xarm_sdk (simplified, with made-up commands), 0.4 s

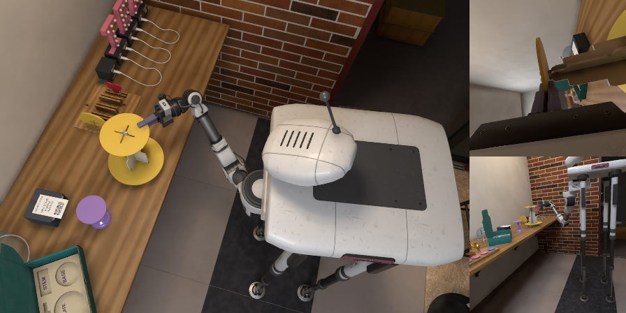R 694 -253 1082, 77 64 0, 0 0 -100, 4. Base. Camera 339 424 2317, 0 -43 -90, -99 -9 5
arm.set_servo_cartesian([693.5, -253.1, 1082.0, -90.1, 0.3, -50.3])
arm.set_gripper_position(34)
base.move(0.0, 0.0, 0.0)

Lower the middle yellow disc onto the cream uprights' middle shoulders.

arm.set_servo_cartesian([697.0, -254.4, 1071.4, -90.0, 0.2, -50.3])
arm.set_gripper_position(0)
